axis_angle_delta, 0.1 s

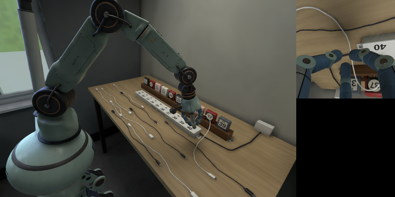R 477 -319 131, 20 -23 -95, 72 69 -1, 14, tips 0 -15 147, 13 7 146, -13 8 147. Base. Camera -28 -619 556, 53 70 -48, 81 -59 3

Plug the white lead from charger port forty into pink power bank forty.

position: -0.5 -1.2 -0.3; rotation: -0.57 0.56 0.59 9.4; gripper: 1.4; thumb: 0.0 0.1 0.0; index: 0.0 0.0 0.0; middle: 0.0 0.0 0.0
base: 0.0 0.0 0.0
